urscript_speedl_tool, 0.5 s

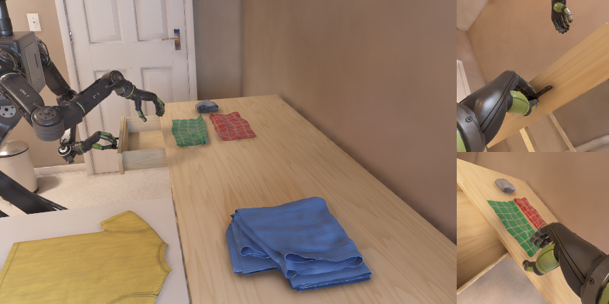R -320 512 1506, 17 98 12, 78 -21 59, 46, tips 15 17 124, 21 77 125, 4 77 126, -13 77 121, -28 80 109. L -552 722 1708, 90 38 20, -37 93 -5, 0, tips 15 -40 123, 19 -50 124, 4 -49 123, -13 -51 122, -29 -53 110. Base. Camera 1423, -1 41 91, 100 2 0

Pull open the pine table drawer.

speedl(in_tool([0.000, 0.000, 0.000, 0.00, 0.00, 0.00]), a=5) # right
rq_move(134) # right
set_thumb([0.000, 0.000, 0.000]) # right
set_index([0.000, 0.000, 0.000]) # right
set_middle([0.000, 0.000, 0.000]) # right
set_ring([0.000, 0.000, 0.000]) # right
set_little([0.000, 0.000, 0.000]) # right
speedl(in_tool([0.000, 0.008, -0.023, 0.00, 0.00, 0.00]), a=5) # left
rq_move(255) # left
set_thumb([0.000, 0.000, 0.000]) # left
set_index([0.000, 0.000, 0.000]) # left
set_middle([0.000, 0.000, 0.000]) # left
set_ring([0.000, 0.000, 0.000]) # left
set_little([0.000, 0.000, 0.000]) # left
set_base([0.000, 0.000, 0.000])
